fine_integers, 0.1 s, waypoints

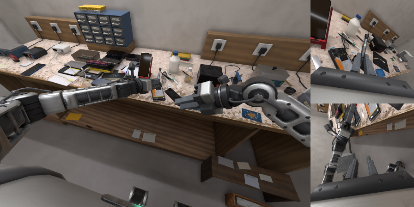R 404 6 194, 12 79 -60, 17 -61 -77, 25. L 600 149 125, 83 -47 -30, -35 -86 36, 11. Camera 116 21 508, 64 18 -75, 27 -96 0
40439,626,19419,-22221,-1228,-2304,2513,60049,14918,12534,21826,-1343,14463,1096

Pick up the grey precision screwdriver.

40426,566,19382,-22232,-1410,-2317,2513,56904,12798,15987,18984,-4657,15621,23
